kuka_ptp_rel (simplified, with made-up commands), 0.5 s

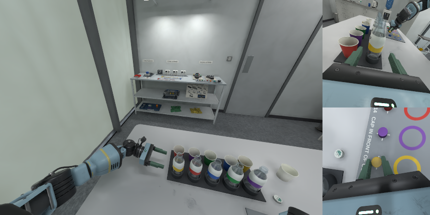R joints 61 65 -74 113 -150 91 125, 401 -450 37, 19 -54 -82, -94 -35 1, 29. L joints 62 32 -56 64 -42 63 -100, 541 107 104, 3 -98 -18, -100 -3 0, 76. Torso joints 455. Base. Camera 172 23 646, 84 22 -49, 25 -97 0

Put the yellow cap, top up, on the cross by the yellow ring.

R: PTP_REL {A1 -0.69, A2 -0.73, A3 -0.25, A4 -1.16, A5 -0.96, A6 -0.73, A7 0.37}
R: GRIP(0.4)
